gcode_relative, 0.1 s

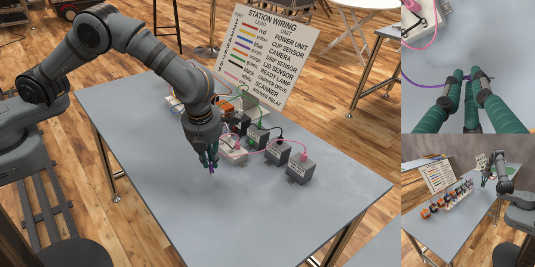R 552 -307 103, 23 6 -97, 32 -95 2, 16. Base. Camera 180 -791 694, 45 65 -62, 82 -57 0

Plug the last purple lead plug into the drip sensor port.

G91 G1 X2.0 Y11.5 Z9.8 A3.5 B-4.2 C-3.4 S0.1
